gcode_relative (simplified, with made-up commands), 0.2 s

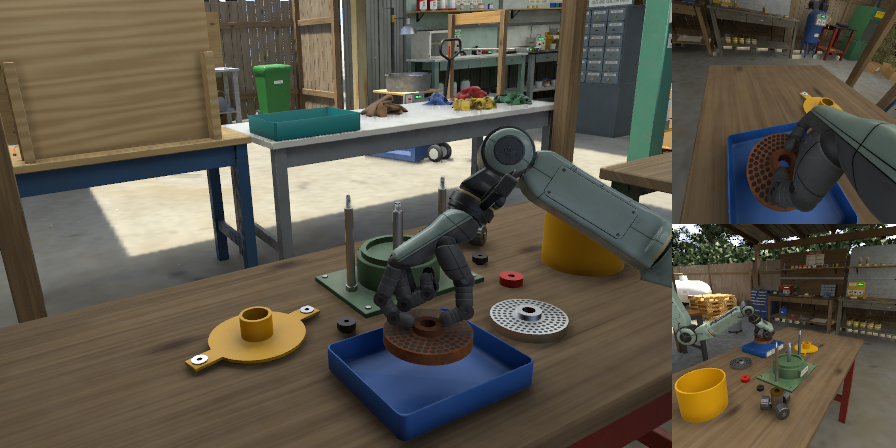R 547 272 81, -27 31 -91, 87 48 -10, 19, tips 22 30 130, 23 82 131, 9 54 76, -13 51 67. Camera 217 865 459, 60 -74 -32, -79 -62 -4

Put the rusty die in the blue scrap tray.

G91 G1 X0.3 Y-0.2 Z-3.8 A0.0 B0.0 C0.0 S3.6
